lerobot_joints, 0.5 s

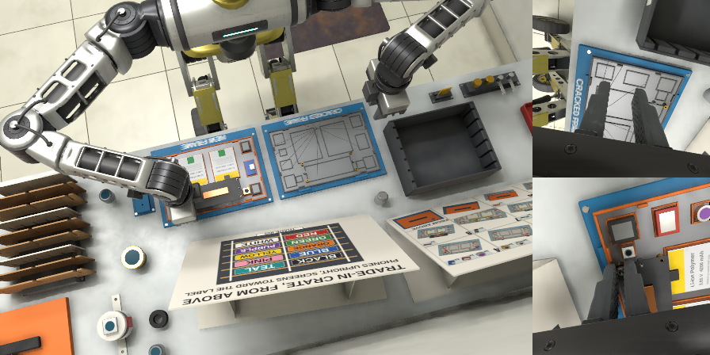R joints 95 53 -91 114 -87 91 -28, 403 -203 26, 1 0 -100, -100 1 -1, 8. L joints 123 70 -102 130 -69 97 -30, 310 255 111, 0 0 -100, 100 -1 0, 25. Torso joints 232. Base. Camera 668 -67 989, -29 5 -96, 25 97 -2
{"right_j1.pos": 94.5, "right_j2.pos": 52.6, "right_j3.pos": -91.4, "right_j4.pos": 113.9, "right_j5.pos": -86.8, "right_j6.pos": 90.5, "right_j7.pos": -28.1, "right_grip.pos": 7, "left_j1.pos": 122.6, "left_j2.pos": 69.5, "left_j3.pos": -101.7, "left_j4.pos": 130.1, "left_j5.pos": -69.0, "left_j6.pos": 97.4, "left_j7.pos": -29.6, "left_grip.pos": 23, "t1.pos": 231.8, "forward.pos": 0.0, "left.pos": 0.0, "turn_left.pos": 0.0}

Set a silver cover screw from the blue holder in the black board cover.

{"right_j1.pos": 94.1, "right_j2.pos": 52.8, "right_j3.pos": -91.1, "right_j4.pos": 113.8, "right_j5.pos": -86.9, "right_j6.pos": 90.7, "right_j7.pos": -1.0, "right_grip.pos": 7, "left_j1.pos": 122.6, "left_j2.pos": 69.5, "left_j3.pos": -101.7, "left_j4.pos": 130.0, "left_j5.pos": -69.0, "left_j6.pos": 97.5, "left_j7.pos": -29.6, "left_grip.pos": 23, "t1.pos": 231.7, "forward.pos": -0.1, "left.pos": 0.0, "turn_left.pos": 0.0}
